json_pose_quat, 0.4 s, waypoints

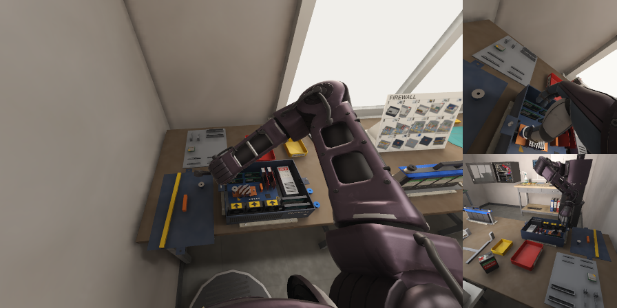R 471 -72 141, 1 0 -100, 93 -38 0, 47, tips 13 9 104, 20 69 105, 5 69 105, -8 34 55, -18 33 50. Base. Head -12 48. Camera 128 -18 653, 65 -14 -74, -21 -98 0
{"arm": {"position": [0.471, -0.072, 0.141], "rotation": [0.000, -0.829, -0.559, -0.004], "gripper": 0.047, "thumb": [0.013, 0.009, 0.104], "index": [0.020, 0.069, 0.105], "middle": [0.005, 0.069, 0.105], "ring": [-0.008, 0.034, 0.055], "little": [-0.018, 0.033, 0.050]}, "base": [0.000, 0.000, 0.000], "head": [-0.211, 0.837]}

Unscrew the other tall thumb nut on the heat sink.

{"arm": {"position": [0.457, -0.103, 0.085], "rotation": [0.001, -0.853, -0.522, 0.000], "little": [-0.017, 0.033, 0.050]}}
